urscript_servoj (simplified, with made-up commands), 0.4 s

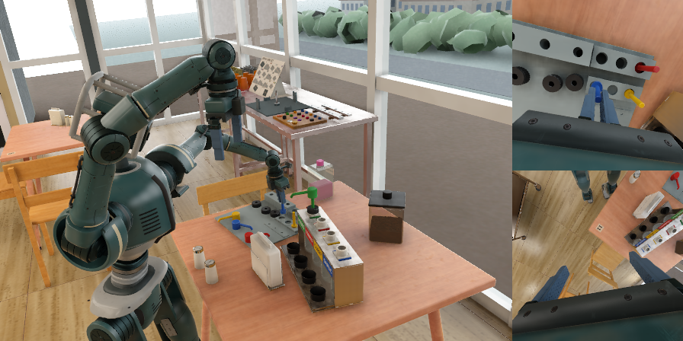R joints 155 7 -126 52 -27 115 -142, 406 -94 1466, 0 0 -100, 0 100 0, 110. L joints 64 97 -93 76 96 -54 -151, 297 689 924, 11 12 -99, 76 -65 1, 10. Torso joints 481. Base. Camera 788 -996 1804, -31 87 -38, 95 30 -8
right: servoj([2.6990, 0.1230, -2.1913, 0.9114, -0.4735, 2.0079, -2.4704])
right: rq_move(0)
left: servoj([1.1129, 1.6886, -1.6207, 1.3295, 1.6741, -0.9452, -2.6402])
left: rq_move(231)
set_torso([0.481])
set_base([0.000, 0.000, 0.0000])

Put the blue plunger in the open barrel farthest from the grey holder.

left: servoj([1.2157, 1.5894, -1.4253, 1.2497, 1.5598, -1.2238, -2.6458])
left: rq_move(238)
set_base([0.000, 0.000, 0.0001])
